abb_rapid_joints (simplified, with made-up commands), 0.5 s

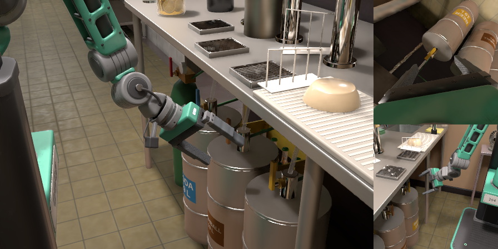R joints 64 24 11 133 28 -29 -23, 134 -481 657, -9 -76 -65, 56 50 -66, 110. Torso joints 331. Camera -680 -205 1174, 86 -20 -46, -25 -97 -3
MoveAbsJ [64.0,23.7,10.8,132.9,28.2,-28.9,-23.3], v10, fine, tool0;
g_MoveTo 110.0;
Set_torso [330.6];

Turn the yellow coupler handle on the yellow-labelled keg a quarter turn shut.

MoveAbsJ [82.7,27.8,10.6,127.0,3.9,-35.2,-27.4], v150, fine, tool0;
